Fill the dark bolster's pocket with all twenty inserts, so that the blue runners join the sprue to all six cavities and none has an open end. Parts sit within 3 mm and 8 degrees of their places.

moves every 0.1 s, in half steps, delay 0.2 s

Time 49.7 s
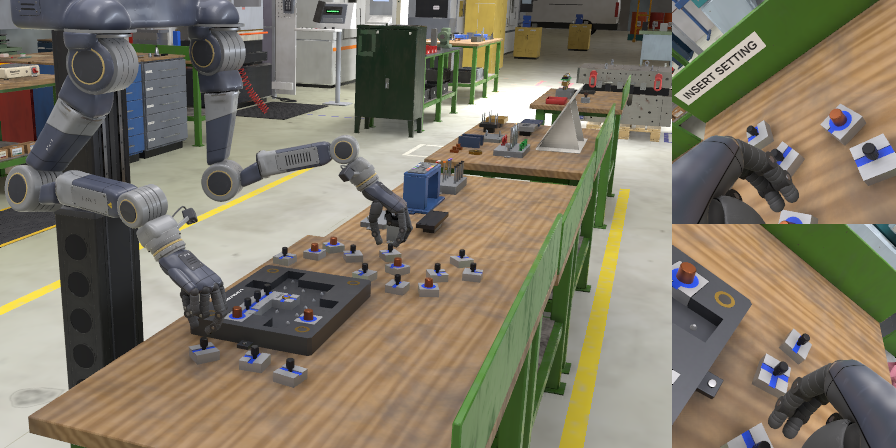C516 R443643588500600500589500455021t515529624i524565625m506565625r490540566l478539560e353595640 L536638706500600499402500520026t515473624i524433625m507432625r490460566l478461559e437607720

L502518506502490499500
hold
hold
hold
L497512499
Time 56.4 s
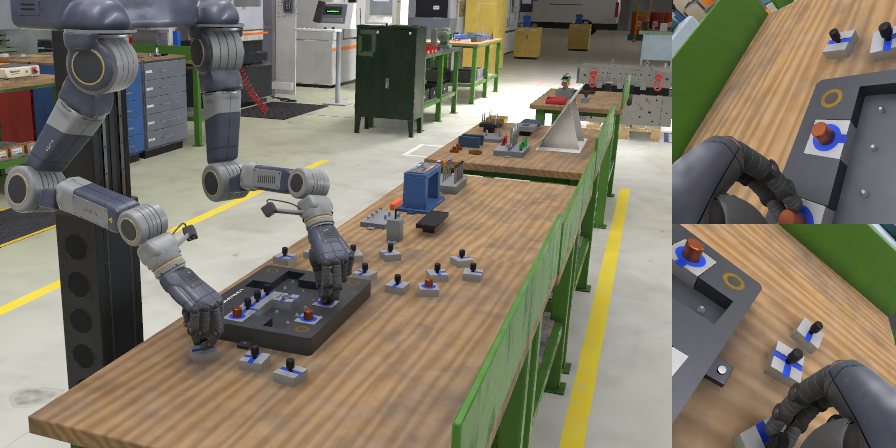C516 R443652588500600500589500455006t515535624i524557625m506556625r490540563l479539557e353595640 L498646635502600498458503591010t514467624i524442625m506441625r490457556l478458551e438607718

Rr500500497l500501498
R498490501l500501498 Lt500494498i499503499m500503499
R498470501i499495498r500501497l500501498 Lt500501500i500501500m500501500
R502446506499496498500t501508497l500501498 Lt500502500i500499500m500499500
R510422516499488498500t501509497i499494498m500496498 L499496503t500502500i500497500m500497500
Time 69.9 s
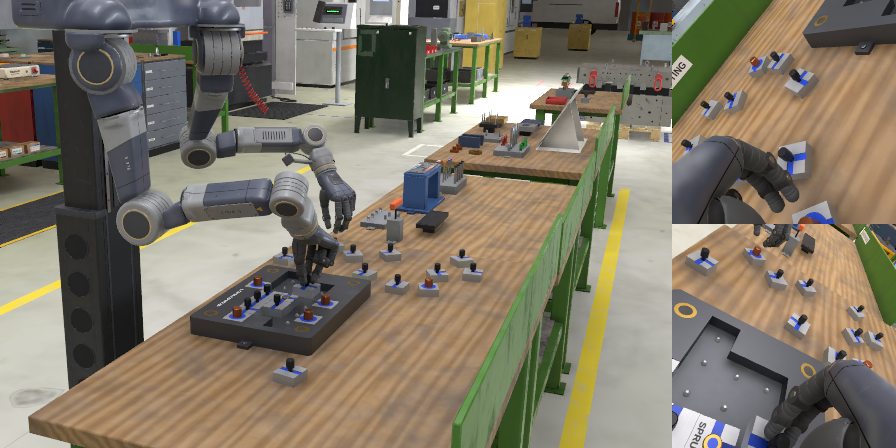C516 R488639639492599507552498585005t515536624i524555626m506557625r490543556l478542551e410606629 L502643753500600500438500579026t515474624i524433625m506432626r490460566l478461560e414594763

hold
Rt499510496m500496498
hold
hold
R499510498501498504500 L496512501
R499520496503498508500 L496524501t500496500i500505500m500505500
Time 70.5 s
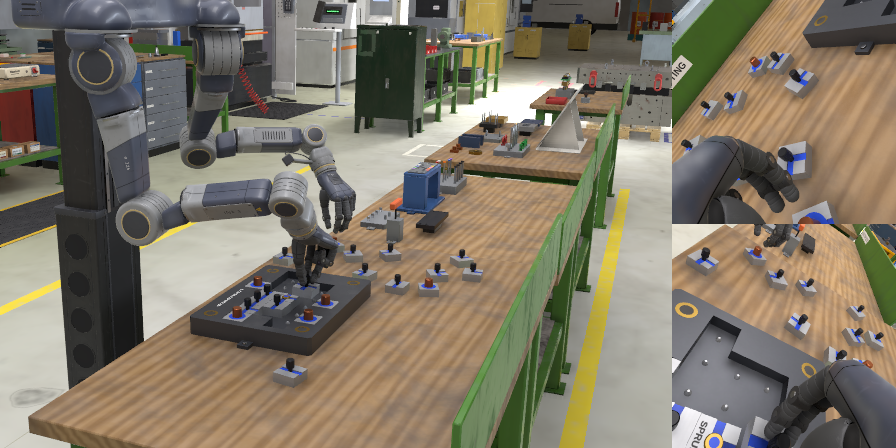C516 R488639639492599507552498585005t514536624i524555626m506557625r490543556l478542551e410606629 L502643753500600500438500579026t515474624i524433625m506432626r490460566l478461560e414594763

R499516496 L498528501502500499500m500506500
R499506498 L497528499t500496500i500506500m500506500
R501502497 L497522499t500496500i500506500m500506500
R501500497 L496514501i500506500m500506500
R499500498499500496500 L496506499t500496500i499502499m500501499
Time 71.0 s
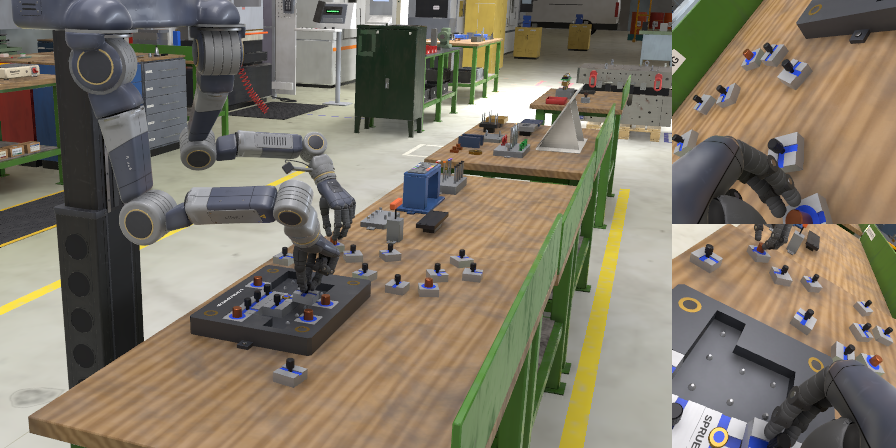C516 R488642638489599508551499586005t514536623i524555625m506557625r490543556l478542551e411605629 L502649753500600500439500579017t515470624i524438626m506438626r490460566l478461560e414595762

R496504499497500492500 Lt500499500i499502499m500502499
R492508501496498489500 Lt501494498i499503499m500503498r500500499l500500499
R491510503495500487500t501510498m500494498 Lt501490497i499506499m500505498r500500497l501500497
R492514503495500491500 Lt501488496i499506498m500506498
R494514500498500494500 Li499506498r500500497
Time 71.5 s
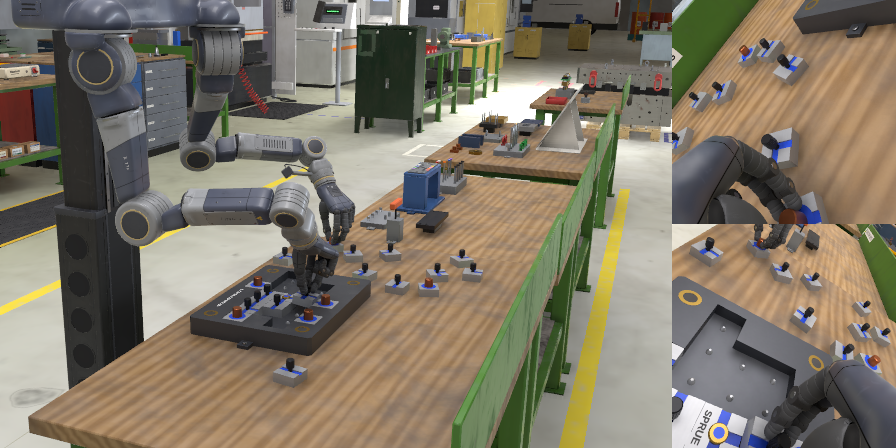C516 R488644638494600506551498586005t515536623i524555626m506557625r490543556l478542551e409606629 L502651753500600500438500579012t515469624i524441625m506441625r490460566l478461560e414596761

R496508499 Lr500500497l501500497
hold
Lr500500497
Lr500499497l500500498
Rt501508497i499496498m500496498 L499496498
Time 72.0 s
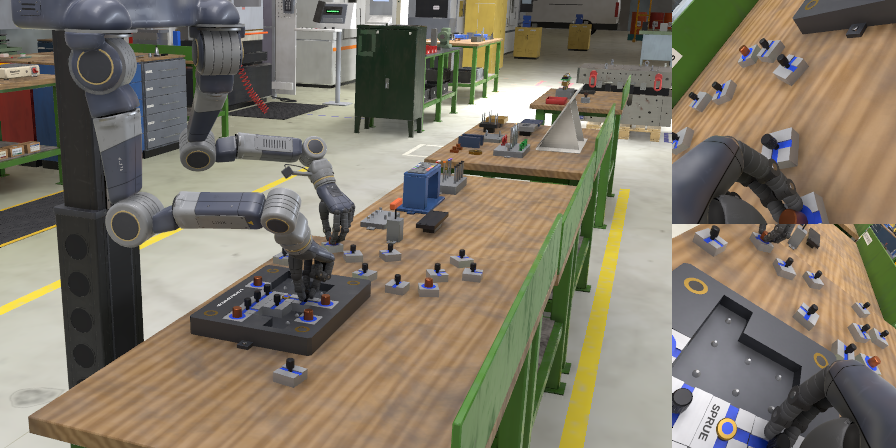C516 R487647639499600504551497586005t515536624i524555626m506557626r490543556l478542551e405607629 L502651753500600500438500579011t515468624i524442625m507442625r490460561l479461555e414596761

Rt500503499i500499499m500499499 L499480498r500499497l500500498
Rt500499500i500501500m500501500 L497460499
R497498499t500498500i500502500m500502500 L495436491500494500500
R497494499t500497500i500503500m500503500 L490420476500486500500r499499499l500499499
R497480499t500496500i500504500m500504500 L478430442503480501500
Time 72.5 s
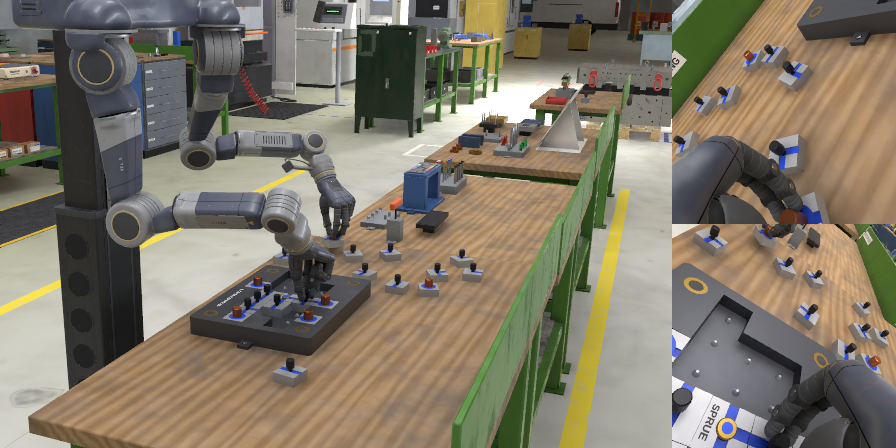C516 R487647639499600504551497586008t515535624i524557625m506558626r490543556l478542551e405607629 L502646753500600500438500579011t515468624i524442625m507442625r490459557l479461552e414595762

R498466494t500495500i500507500m500505500r500498503l500498504 L468452407503474501500
R494458470500508500500t500497500i500505500r500497504l500499503 L466474387503472501500r500498499l500499499
R492460439498516501500t500498500i500504500m500503500r500498507l501498506 L464490383503470501500
R491474410497526499500t500499500i500502500 L461496380503470501500
R490488389497534499500r500499503l500500503 L461498378501472502500
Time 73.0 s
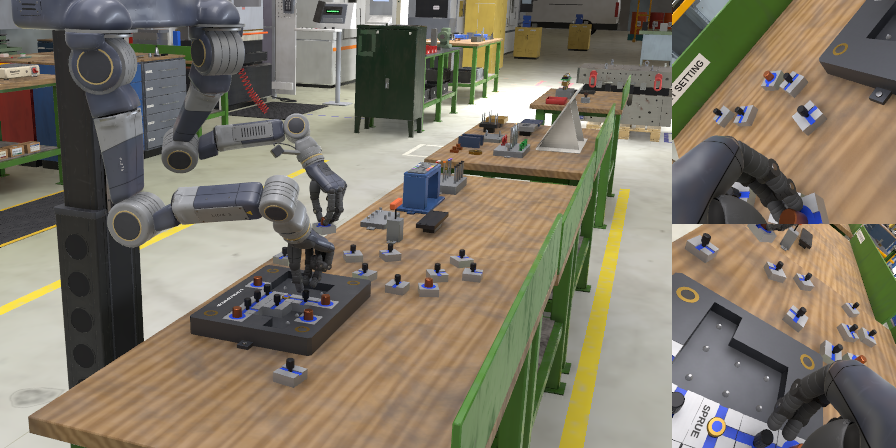C516 R487639634499600504554497584019t515530624i524564625m506564626r490541559l478540554e406607629 L496633732499600503422497563011t515468624i524442625m507442626r490458556l478459551e404596754

R488498379498538501500t500499500r500500502l500500502 L461498380501472502500
R490500377498538501500r500500502l500500502 L463498379501472502500
R490500379498538501500 L463498379501472502500
R490498379498538501500r500500502 L463498384501472502500
R490498379496536499500r500500501 L468506399501474502500
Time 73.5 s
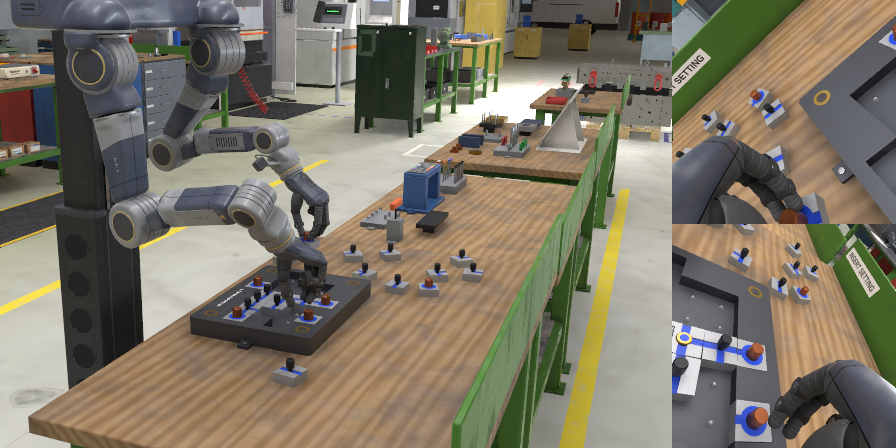C516 R485637603500600503579498562022t515529624i524565625m506565626r490540565l478539559e407606627 L486633699496600504408495539011t515468624i524442625m507442626r490457556l478459551e400595751

R488500384496536499500 L473514420501476502500
R489508398496534501500 L482522453501482502500
R491516418498530501500 L492526482498488501500
R494522451498522501500 L497518497498494501500
R497526480498516501500
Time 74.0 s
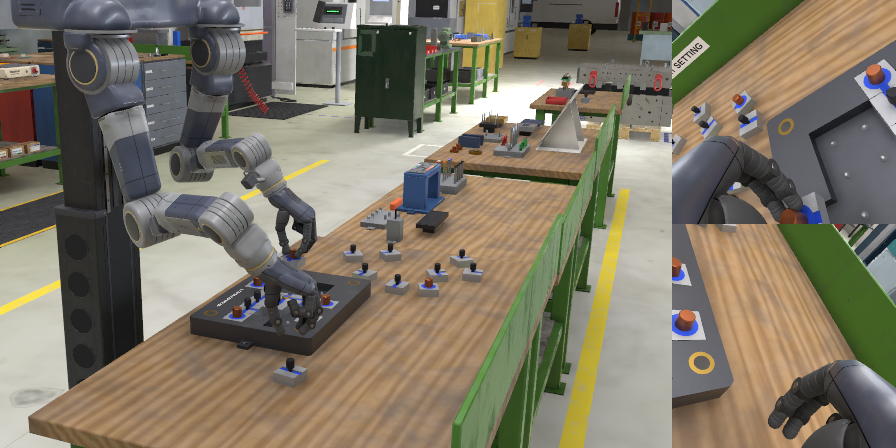C516 R483639570500600501596500530022t515529624i524565625m506565626r490540566l478539559e416603619 L480638677494600504402494518011t515468624i524442625m507442626r490457556l478459551e413603744

R499516496
L499498503500500500500
R499500503
hold
hold
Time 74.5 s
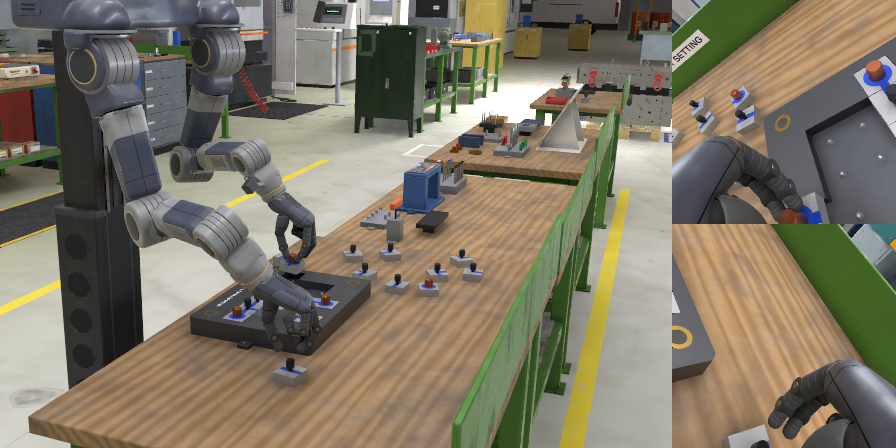C516 R483643567500600500597500523022t515528624i524565625m506565626r490540566l478539559e416604619 L480639677494600504402493517011t515468624i524442625m507442626r490457556l478459551e413603744

hold
R499498503
R499498504
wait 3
R498510501 L498508501501500497500
R498524501500502500500t500504500i500496500m500495500 L497518499503498497500
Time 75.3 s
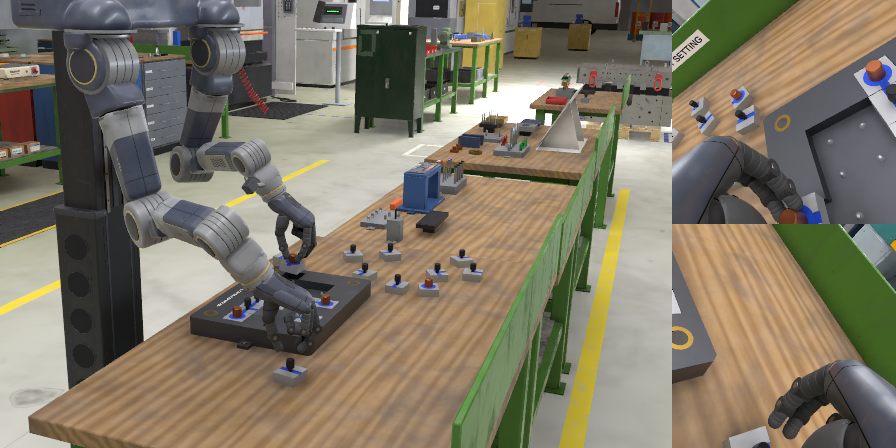C516 R483643567500600500597500523022t515528624i524565625m506565626r490540566l478539559e415604619 L480639677494600504402493517011t515468624i524442625m507442626r490457556l478459551e413603744

R498530501t500505500i500495500m500494500 L497516499
R498528501t500505500i500495500m500494499 L500508500
R499522503497500499500t500504500i500495500m500494499 L503502501
R499514503t500504500i500495500m500494500 L503500501
R499506503t500504500i500495500m500501500 L501500502499500496500
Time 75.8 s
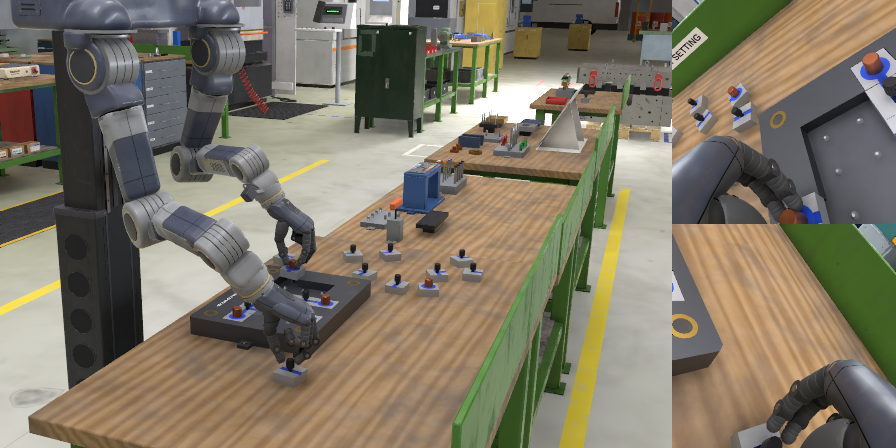C516 R483649567500600500598500522012t515533624i524561625m506560626r490540566l478539559e415604620 L480643677495600505402494517011t515468624i524442625m507442626r490457556l478459551e413603744

Rt500499500i500494500m500502500 L497504503497500492500
Rt500504499i499498499m500497499 L496508506496500489500
Rt501508497i499497498m500493498r500500498l500500499 L494512506495500487500e488488525
Rt501509497i499497498r500500497l501500497 L493514504495500491500
Rm500495498 L494512502496500495500
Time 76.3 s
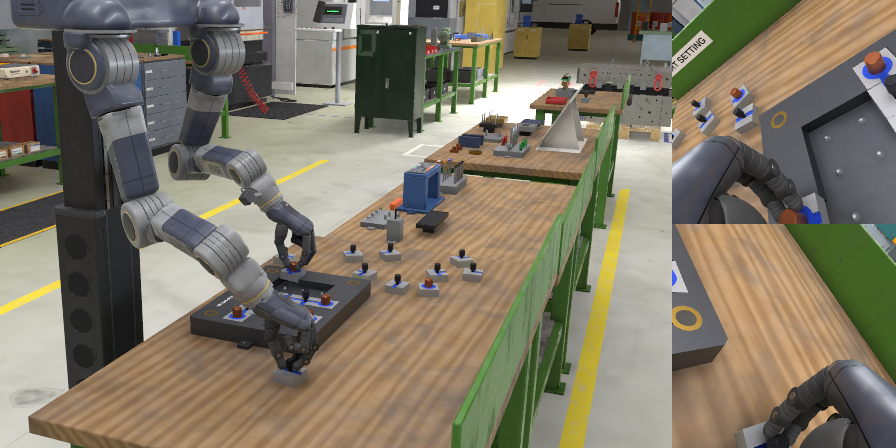C516 R483651567500600499598500522008t515534625i524555626m506558626r490540566l478539559e414604620 L480644677500600504401499516011t515468624i524442625m507442626r490457556l478459551e411601746

Ri499497499r500500497l501501497 L496508501
Rr500500497
Rt500508498r500500497l500500498
Rr500500497l500500498
R498494501 L499500503t501492498i499503499m499505498
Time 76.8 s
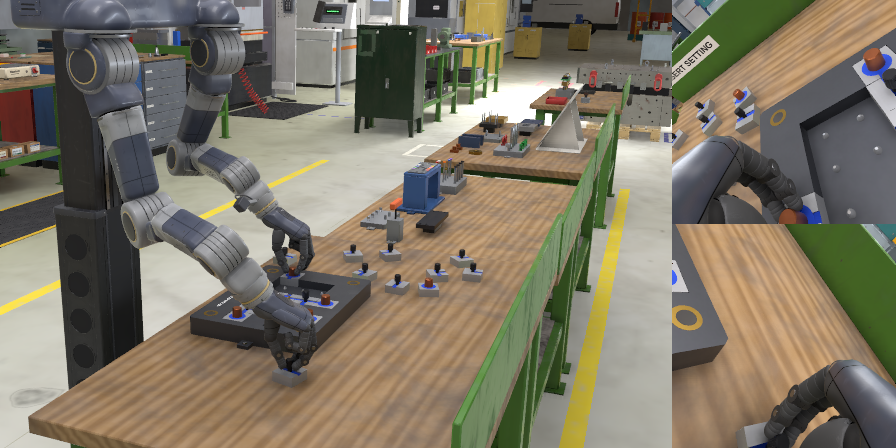C516 R483651567500600499598500522006t516535624i524555625m506557625r490540562l479540556e414604620 L480647678505600501401504516011t515468624i524442625m507442626r490457556l478459551e410600749

R498478501r500501498l500501498e510498503 Lt500497499i500501499m500502499
R499458503 L499498503t500501500i500499500m500499500
R500434513500498500500t500510497m499494498r499501498l500501498 Lt500502500i500498500m500498500
R499420528500496500500t500511496i499496498m499494497 L499494503t500503500i500497500m500496500
R501430565499494498500r500501498 L499480503t500504500i500496500m500495500
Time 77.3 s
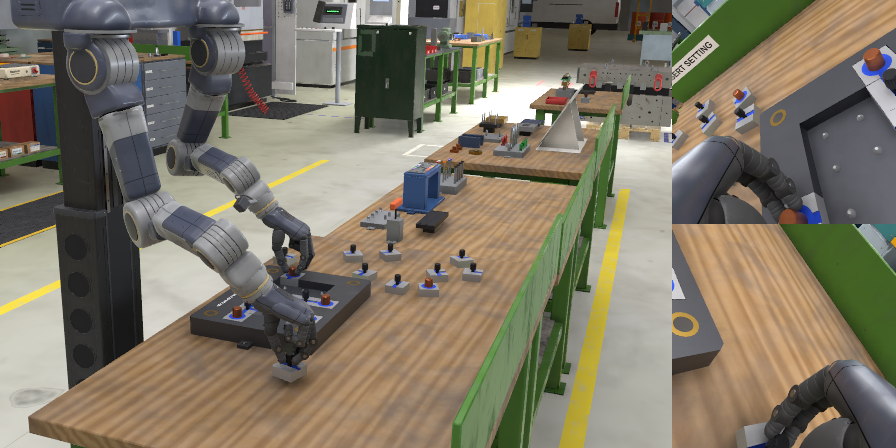C516 R483647567500600500598500522006t515535624i524556625m506557626r491541558l479541553e415604621 L480647678505600501401504516013t515469624i524441625m506441626r490457556l478459551e410600749

R503454601502492499500m500493496 L501466504t500504500i500494500m500494500r500502504l500500503
R501476622502492499500t499510497i499496499m500493497r500502499 L524458515t500501500r500501504l500501503
R503490628501492497500 L553460526t500499500i500498500m500499500r500502507l501502506
R503498628501490497500 L581476540r500500504l501501504
R503500626500492500500 L602490550r500500503l500500503
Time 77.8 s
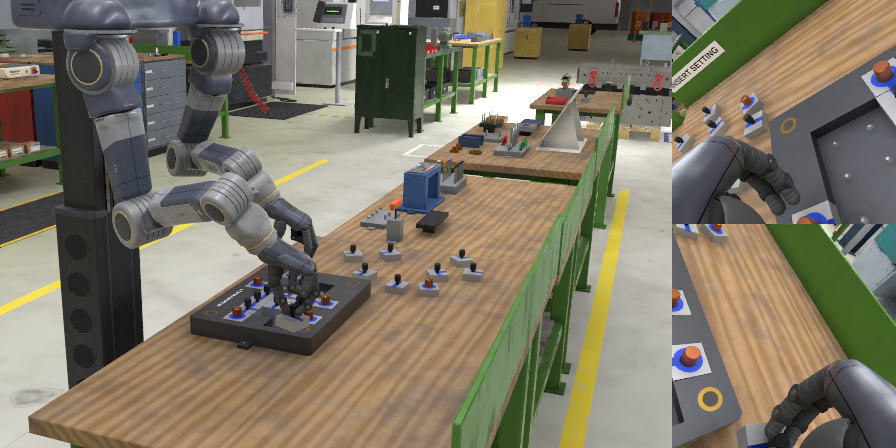C516 R483633587501600500596499528005t516536624i524555625m506556625r490542556l478541551e407606627 L482640679505600501401504516024t515473624i524435625m506434626r490458559l478459553e410600748

R503500626500492500500 L610498556501498502500r500500502l500500502
R503498628501492497500 L612498555r500500502l501501502
R503498626501492497500 L610498556500498500500l501500501
R503498626502492499500 L610498556r500501501l501500501
R501498626502490499500 L609498554500498500500r500501501l500500501
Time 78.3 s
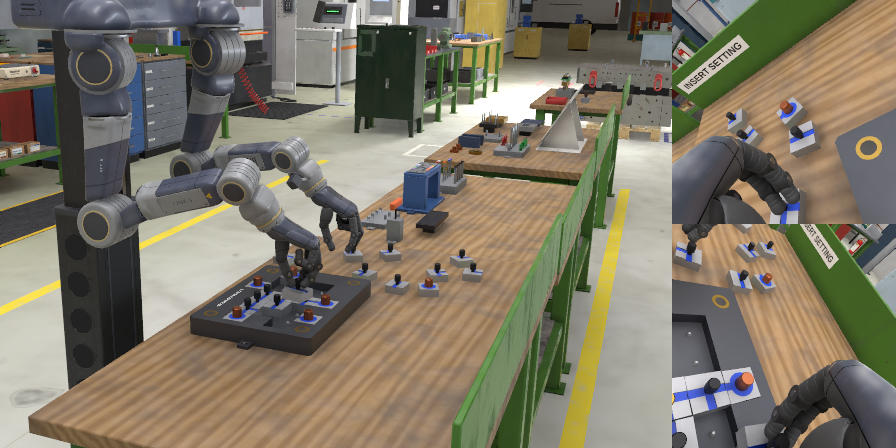C516 R484633622502600500594498535005t515536624i524555625m506556626r490543556l478541551e390607630 L509637692503600501401503516022t515472624i524434625m506435626r490459564l478461558e417605736

R502500624501490497500 L609498554
R501506609501492497500 L609498554r500500501
R500512587501494497500 L609498554500498500500
R499522553 L609498554
R499526522500496500500 L609498554
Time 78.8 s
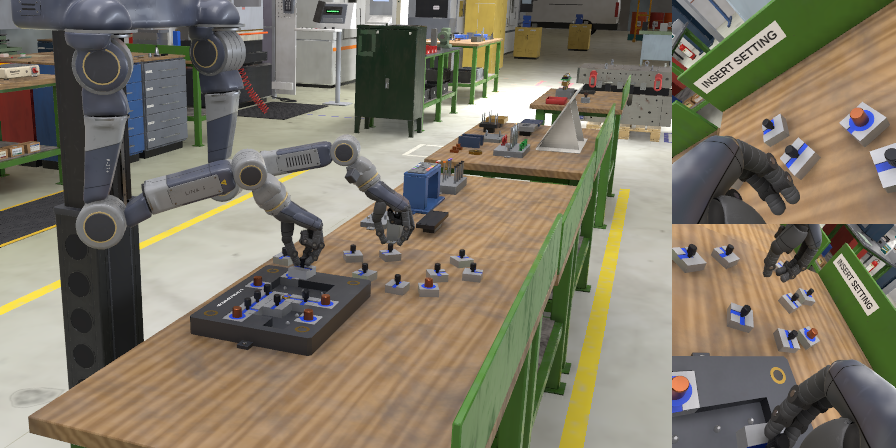C516 R485634656503600500590497543005t515536624i524555625m506556626r490543556l478541551e389607627 L540637707502600501401502514022t515472624i524434625m506435626r490460566l479461560e439607721

R498516505t498511497i499497499m500492496 L607498552500498500500
L605498553
L592504547
L574512536502500499500
R497498499 L546522522
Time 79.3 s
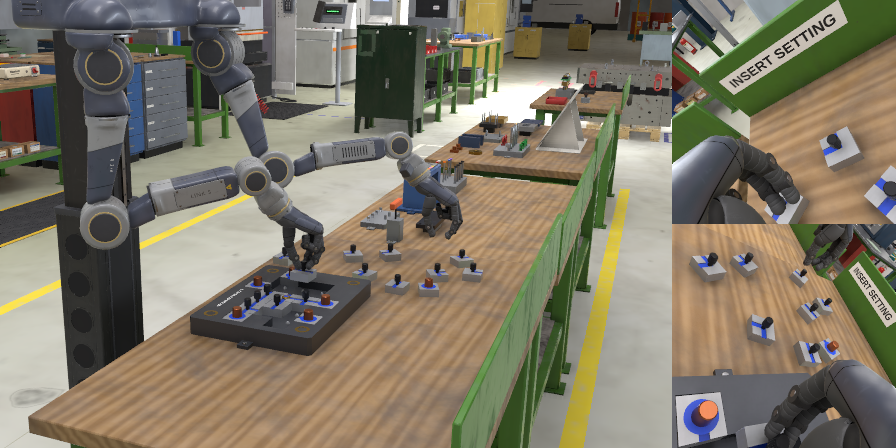C516 R485639663503600500589497545005t515536624i524555625m506557626r490543556l478541551e390607627 L570637722500600499401501513022t515472624i524434625m506435626r490460566l479461560e469598717

L518528511502498499500
L503520501
hold
L495498498
hold
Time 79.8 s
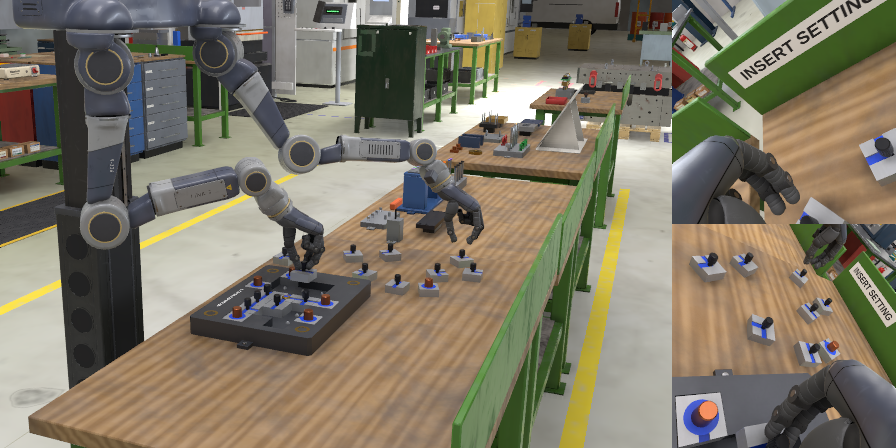C516 R485639663503600501589497545005t515536625i524555625m506557626r490543556l478541551e389607627 L582643728500600499401500512022t515472624i524434625m506435626r490460566l479461560e480591720

hold
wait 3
R497496497
hold
R497498499
hold
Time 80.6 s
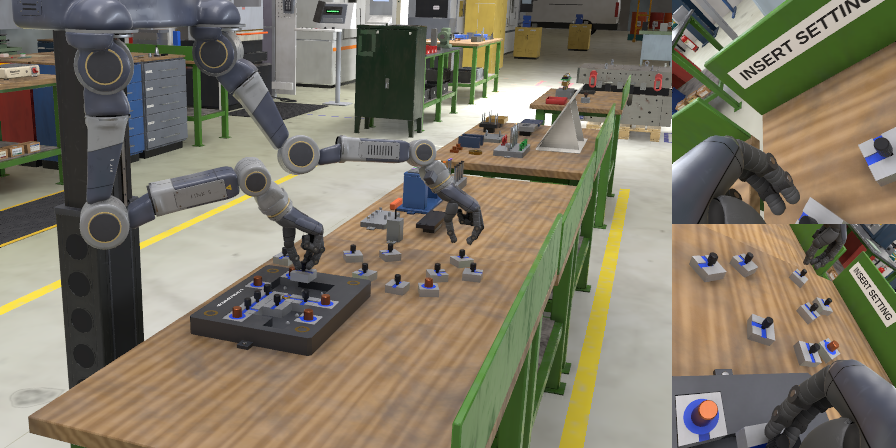C516 R485639663503600501589497545005t515536625i524555625m506557626r490543556l478541551e389607627 L582643728500600500401500512022t515472624i524434625m506435626r490460566l479461560e480591720

R498502501502498499500 L497504499
R496510499503496497500t498511496i500498499m499491495 L497516499
R495518498 L497524499t500496500i500505500m500506500
R496518499 L497528499
R498516501500498500500 L497526499t500496500i500505500m500506499
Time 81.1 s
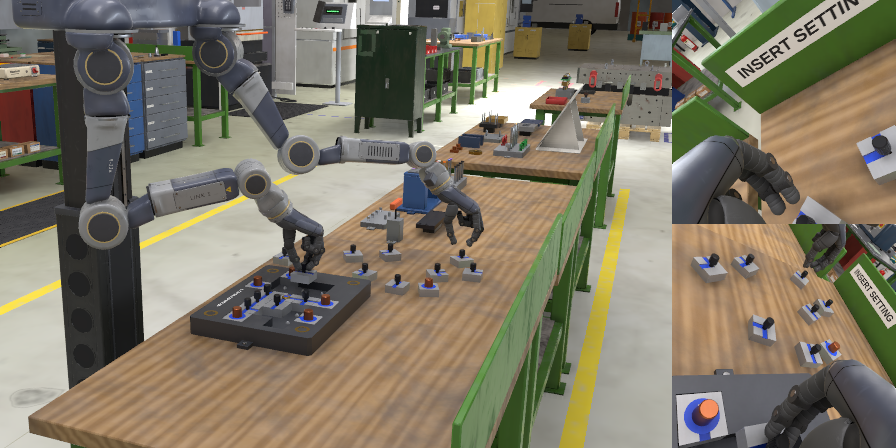C516 R485640663504600502588496547005t515536625i524555625m506556626r490543556l478541551e389607627 L582645728500600500401500512022t515472624i524434625m506435626r490460566l479461560e480591720

R499514503 L497518499t500497500i500505500m500506499
R499512503 L496510499t500497500i500505500m500501500
R498514501 Lt500497500i500505500
R497512499 Lt500496500i499502500m500498500
Lt499500500m500501500
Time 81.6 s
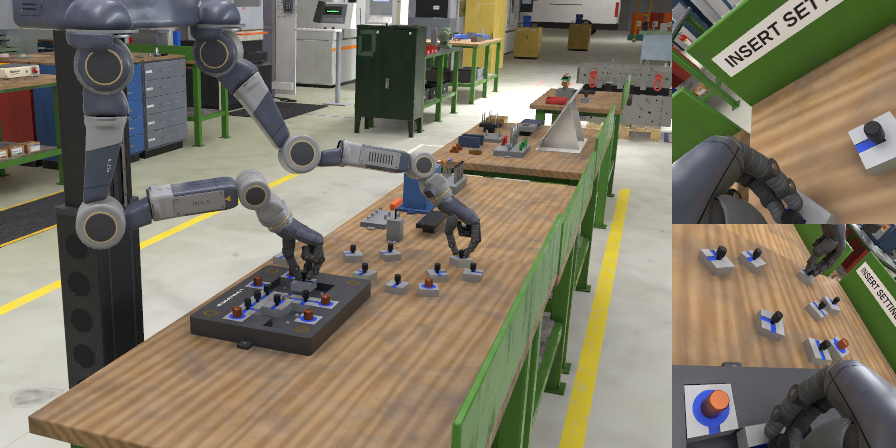C516 R485645663504600502588495548005t514536624i524555625m505556625r490543556l478541551e388607627 L582651728500600500401500512009t515467624i524442626m506443625r490460566l479461560e480591721

L497498499t500497499i499504499m500503499r500500499l500500499
Lt501493497i499507497m500505498r500500497l501500497
Li499506498
Lt501492498r500500497
Li499504499r500500497l501500497
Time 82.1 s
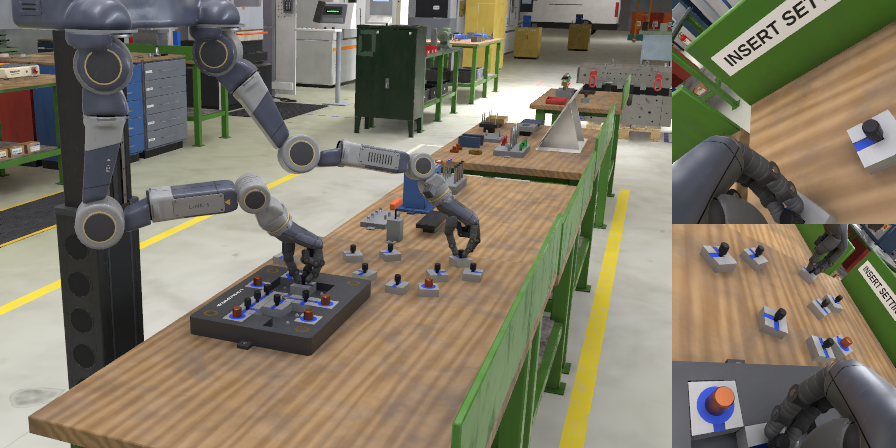C516 R485647663504600502588495548005t514536624i524555625m505556625r490543556l478541551e388607627 L582651728500600500401500512007t515465624i524444626m507443625r490460565l479461559e480591721

R497500499t499505498i500499500m500496498 L497486499
Rt500499500i500499500m500499500 L497468499r500500497
R497498499t500499500i500502500m500502500 L494444496500504500500i499505498r500500497l500500498
R497496499t500498500i500503500m500503500 L486422490500508500500t502491497i499506498m499504499l500500498
R497488499t500497500i500505500m500504500 L461422478500512500500t502490497r500499498l500499498
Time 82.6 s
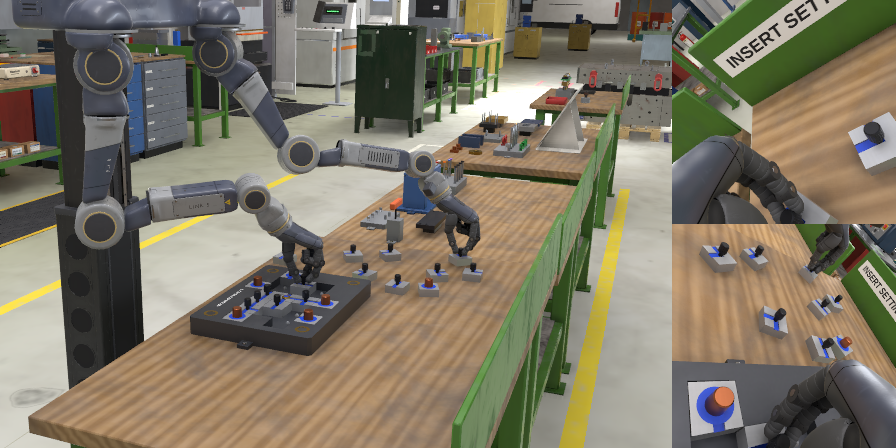C516 R485647663504600502588495548006t515535624i524555625m505556625r490543556l478541551e387607627 L582649728500600500401500512006t515465624i524444626m507443625r490460560l479461555e480591721

R497472499t500495500i500506500m500505500r500499502l500499502 L424442458499516503500t502489497i498506498m499505498r500499498
R487460487500502500500m501505500r500497503l500499504 L398468444499520503500i498507498m500505498l500499499
R469454466500504500500t500498500i500503500r500498506l500499503 L390484438499520503500r499499499l500499499
R450458439500508500500t500495500i500507501m501507500r500499504l501499505 L388494437499520503500r499499499
R435472414501512502500 L388498437499522503500
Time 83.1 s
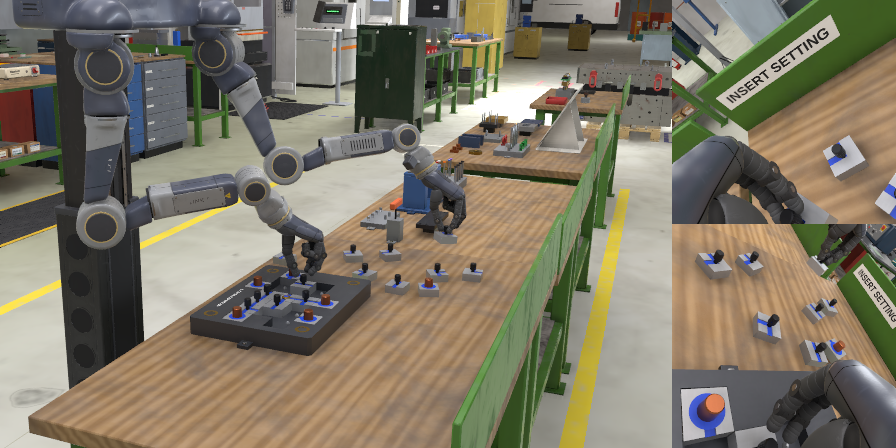C516 R485642662504600502588495547018t515530624i524562625m505562625r490541558l478540553e387607627 L568633719500600500403500524005t515464624i524444626m506444625r491459557l479460552e468598718

R427482402499514503500r500500502l501499504 L388500437499522504500
R423486399499514503500r500500502l500500502e421478497 L388500437499520504500r500498499l500499499
R424486401499512503500r500500502e424474501 L388500439499520503500
R424486401499512503500r500500502 L388500439499520503500
R424486401499514503500r500500502 L390498438499520503500
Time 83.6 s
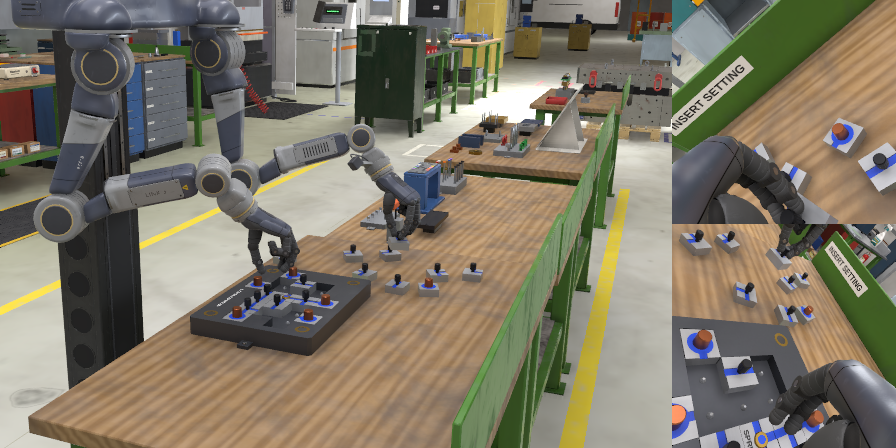C516 R468634640504600501593496537029t515525624i524569626m506569625r490540563l479539559e368603625 L538633702498600500409498542005t515464624i524444626m506444625r490458556l478459551e444607720

R424486401499514503500 L391498440499522503500
R426486401499514503500 L391500440499522504500
R427486402499514503500 L390500438499520504500
R431486409499514503500 L390498438499520503500
R439488421499512503500 L389498441501520502500
